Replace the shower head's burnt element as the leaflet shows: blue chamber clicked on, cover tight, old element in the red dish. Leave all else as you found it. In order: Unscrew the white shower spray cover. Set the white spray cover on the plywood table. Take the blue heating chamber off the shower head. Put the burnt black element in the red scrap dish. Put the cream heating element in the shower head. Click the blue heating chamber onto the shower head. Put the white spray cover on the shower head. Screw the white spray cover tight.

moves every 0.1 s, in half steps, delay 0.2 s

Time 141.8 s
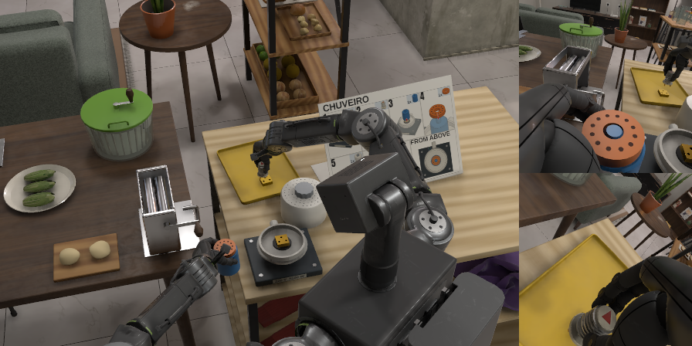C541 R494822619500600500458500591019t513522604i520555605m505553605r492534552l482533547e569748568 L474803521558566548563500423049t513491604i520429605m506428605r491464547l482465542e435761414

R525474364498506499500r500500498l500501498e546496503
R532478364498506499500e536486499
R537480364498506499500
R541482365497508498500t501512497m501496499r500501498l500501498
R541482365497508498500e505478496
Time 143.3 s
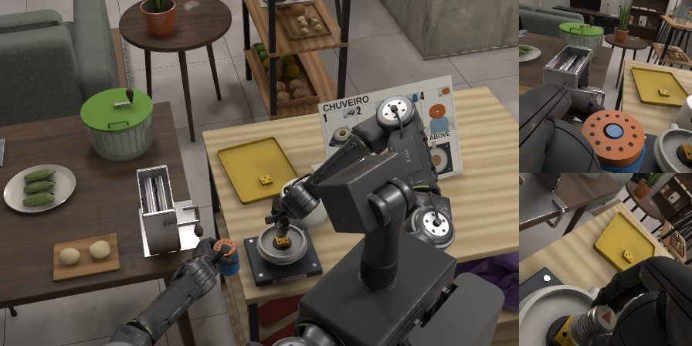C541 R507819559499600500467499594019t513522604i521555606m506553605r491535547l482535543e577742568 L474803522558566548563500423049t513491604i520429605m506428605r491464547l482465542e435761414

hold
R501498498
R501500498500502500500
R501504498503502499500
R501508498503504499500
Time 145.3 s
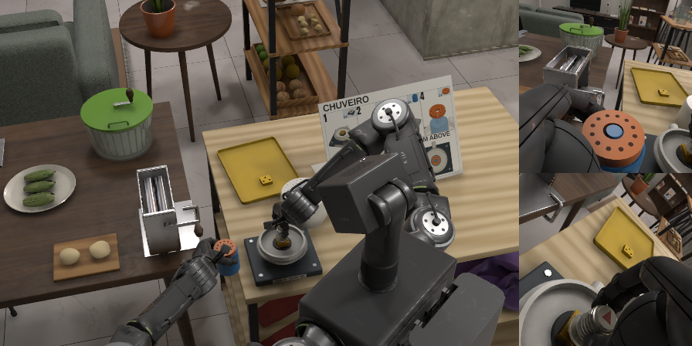C541 R508822559500600502470499595019t513522604i520555606m506553605r491536547l482535543e575744568 L474803521558566548563500423049t513491604i520429605m506428605r491464547l482465542e435761414

R504480498
hold
hold
hold
hold
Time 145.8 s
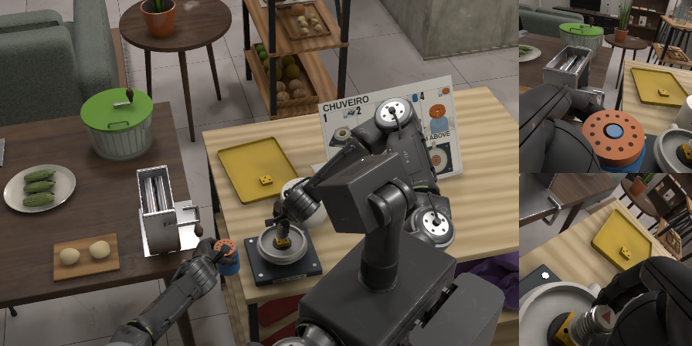C541 R508820559499600502470498595019t514522604i520555606m506553605r491536547l482535543e576743568 L474803521558566548563500423049t513491604i520429605m506428605r491464547l482465542e435761414

Rt500512497
hold
R502498501
hold
hold
hold
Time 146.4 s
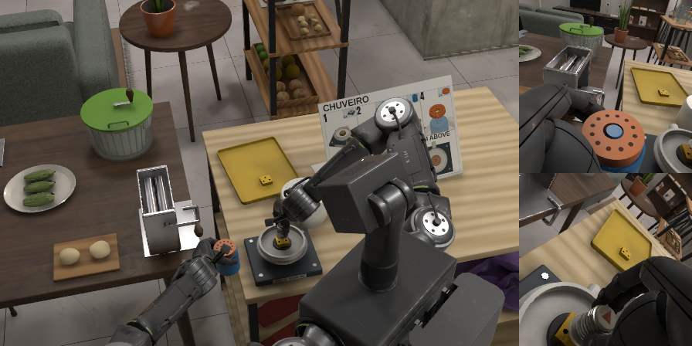C541 R508820559499600502470498595019t513522604i520555606m506554605r491536547l482535543e576743568 L474803521558566548563500423049t513491604i520429605m506428605r491464547l482465542e435761414

R501500498
R499502497498498499500
R499506497498496499500
R499510497
R502512497
R502512497
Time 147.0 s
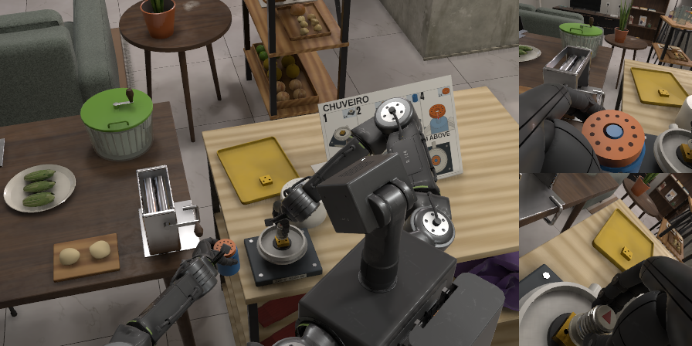C541 R508821559500600501469499595019t513522604i520555606m506554605r491536547l482535543e576744568 L474803521558566548563500423049t513491604i520429605m506428605r491464547l482465542e435761414

R502512497
R501512498
R501498498
hold
hold
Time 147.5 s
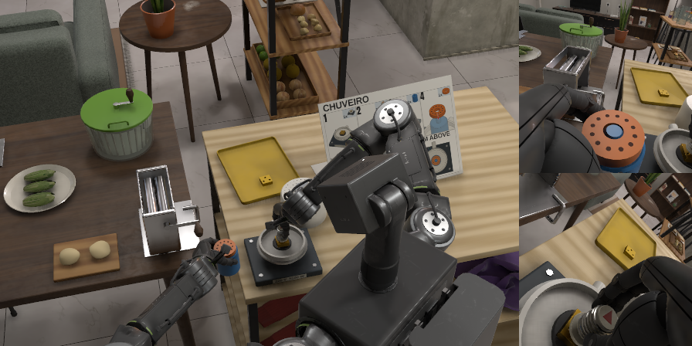C541 R508822559499600501468499595019t513522604i520555606m506554605r491536547l482535543e576745568 L474802521558566548563500423049t513491604i520429605m506428605r491464547l482465542e435761414

hold
hold
hold
R503490499
R503482499
R501482498
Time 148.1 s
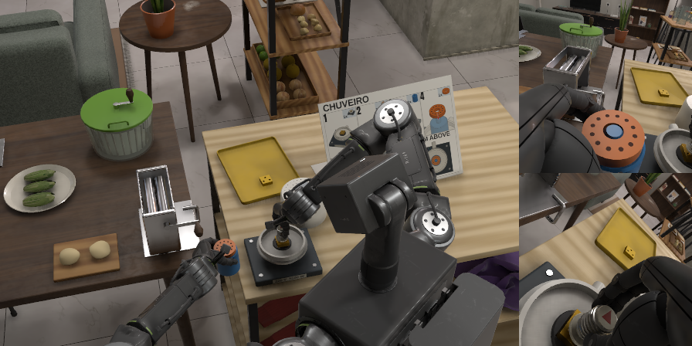C541 R508822559500600501468499595019t513522604i520555606m506554605r491536547l482535543e576745568 L474803521558566548563500423049t513491604i520429605m506428605r491464547l482465542e435761414

hold
R501496498501502498500
hold
hold
hold
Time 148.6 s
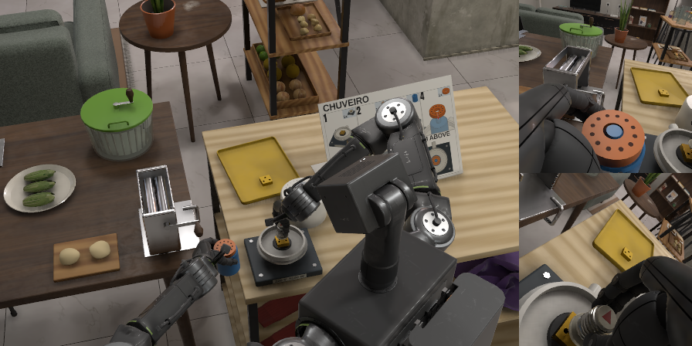C541 R508820559500600501469499595019t513522604i520555606m506554605r491536547l482535543e576744568 L474803521558566548563500423049t513491604i520429605m506428605r491464547l482465542e435761414

R501500498 Lt504461488m499520496
R501504498499500502500
R501508498
R501512498
R501512498501500503500
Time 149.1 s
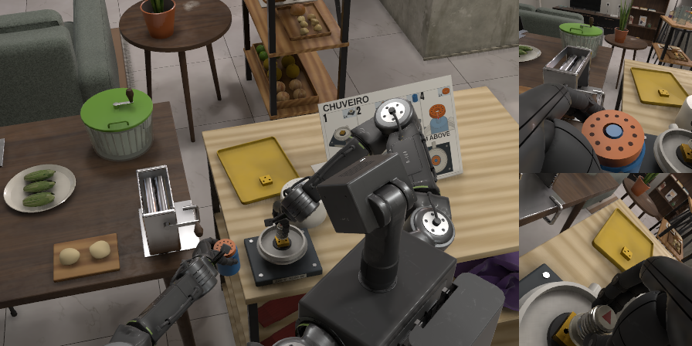C541 R508820559500600501469499595019t513522604i520555606m506554605r491536547l482535543e576744568 L474803521558566548563500423049t514491605i520429605m505429606r491464547l482465542e435761414

R501512498
R502510497
R502512497
R501498498t502511497
hold
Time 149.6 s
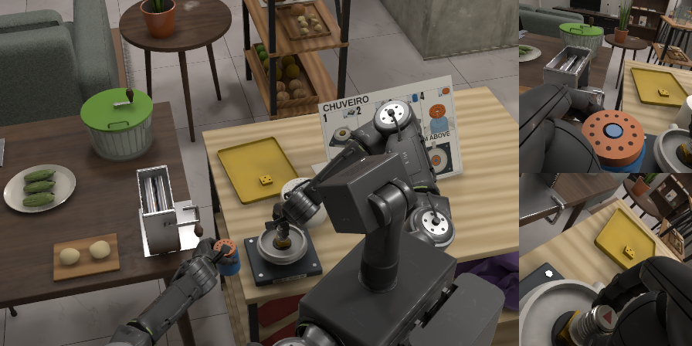C541 R508822559498600502469498595019t512523604i520555606m506554605r491536547l482535543e576746568 L474802521558566548563500423049t514491605i520429605m505429606r491464547l482465542e435761414

hold
Lt502462488
hold
hold
R503490499
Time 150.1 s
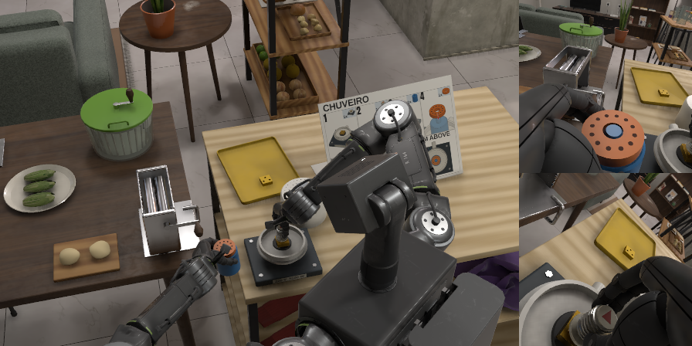C541 R508822559499600501469498595019t513522604i520555606m506554605r491536547l482535543e576746568 L474803521558566548563500423049t514491604i520429605m505429606r491464547l482465542e435761414

R504482498498498499500
R504482498
hold
hold
hold
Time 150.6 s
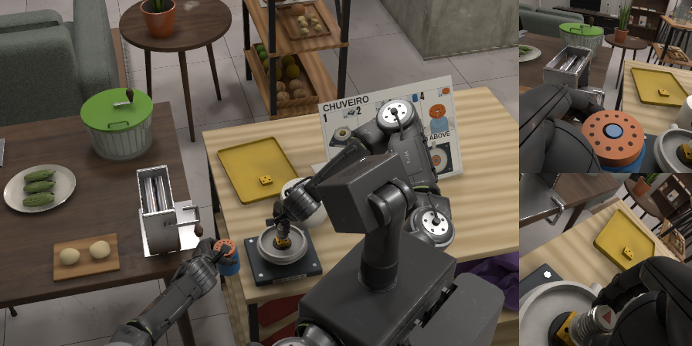C541 R508820559499600500468499595019t513522604i520555606m506554605r491536547l482535543e578745568 L474803521558566548563500423049t514491604i520429605m505429606r491464547l482465542e435761414

hold
R500500500
R498504499502500501500
R498508499503500502500
R498510499 Lt501462488i499520497
R501510498
R501510498
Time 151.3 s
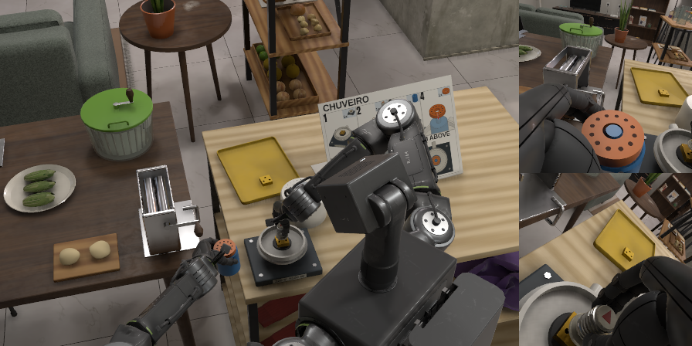C541 R508821559499600501468498595019t513522604i520555606m506554605r491536547l482535543e577745568 L474803521558566548563500423049t514491604i520429605m505429606r491464547l482465542e435761414

R504512498
R501512498
R501510498
hold
hold
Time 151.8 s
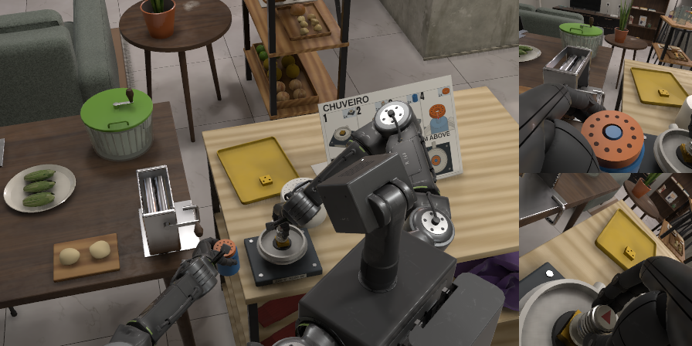C541 R508823560498600502468498595019t513522604i520555606m506554605r491536547l482535543e576747568 L474803521558566548563500423049t511490604i520429605m505428606r491464547l482465542e435761414

hold
R502498497500498500500t501508499i499493498m500498500 Lt504463489i498519497
Rt500503500i500498500m500499500
Rt500499500i500501500m500501500
Ri500501500
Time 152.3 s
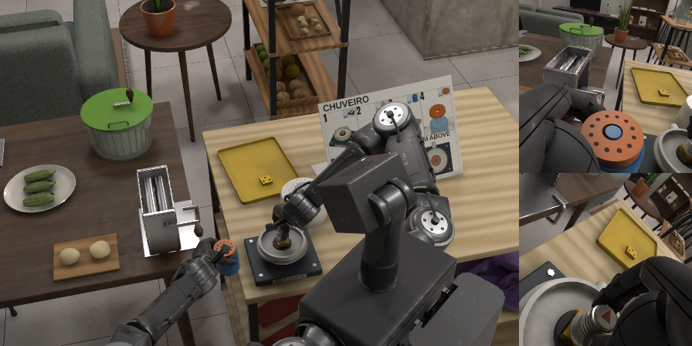C541 R508824559498600502468498595020t513522604i520555606m506554605r491536547l482535543e576747569 L474803521558566548563500423049t511490604i520429605m505428606r491464547l482465542e435761414

R501500498500498500500t500498500i500502500m500502500
R501498498t500498500i500502500m500503500
R503486499t500495500i499507500m500507500r500499501l500500501 Lt505463488
R502470501t500489500i499512499m500512500r500500503l500500502 L504498500
R505450508500502500500t500491500r500499504l500498504e521472497 L518498516500498500500
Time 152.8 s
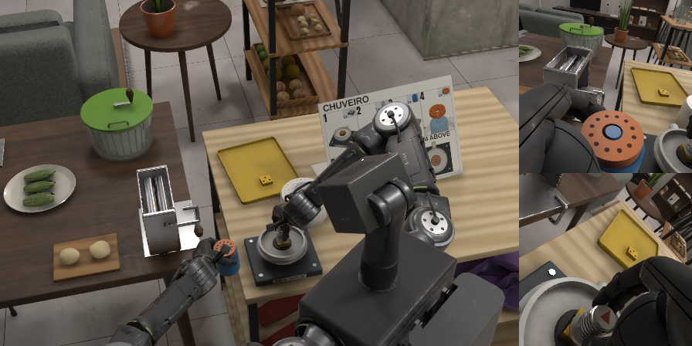C541 R508824559498600502467498594025t513519604i521558606m506557605r491536547l482535543e577747569 L474803521558566548563500423049t512490604i520429605m505428606r491464547l482465542e435761414

R509438520i500506499r500497504l500499503e534466495 L537496538500496500500
R519446548500494500500i500501500r500498503l501498503 L561496565500494500500
R530462579498484499500r500499503l501499503 L580494587502492501500
R538478600498478499500 L591494599502490501500e534534633
R541484610500476500500r500500502e602536489 L596492602502488501500e546526639
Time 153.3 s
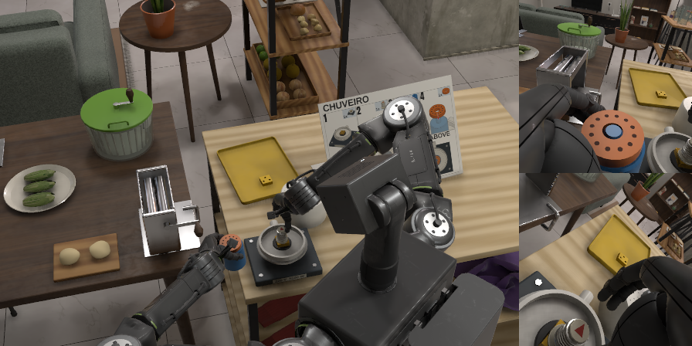C541 R509814564498600501465498594046t513510604i520569605m506568605r491533552l482533548e587743568 L480802529557566549565500424049t513491604i520429605m505428606r491464547l482465542e437765426

R542486612500476500500l500500501e591548487 L596490602503488499500e554516634
R544486613501476498500r500500501 L594494598503488499500
R544486613501476498500 L587502591503490499500
R541486610503478499500 L574514578502492501500
R534488591502482501500 L549524550502494501500e548524559
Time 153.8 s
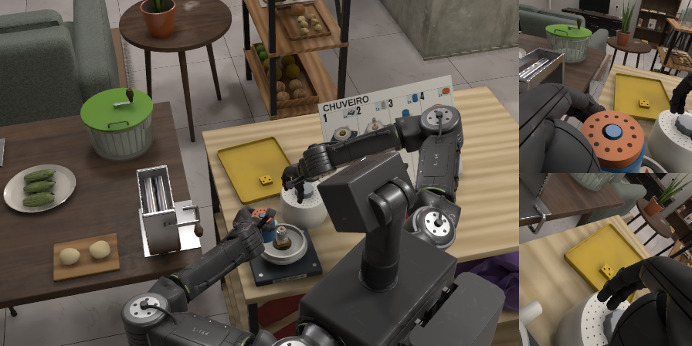C541 R518811588500600500450500586046t513510604i520568605m506568605r491533555l482533550e605750565 L499801551553566553571500429049t513491604i520429605m505429606r491464547l482465542e448770453

R526490567502486501500 L524528522
R514492537
L500510496
hold
R501498498501500498500
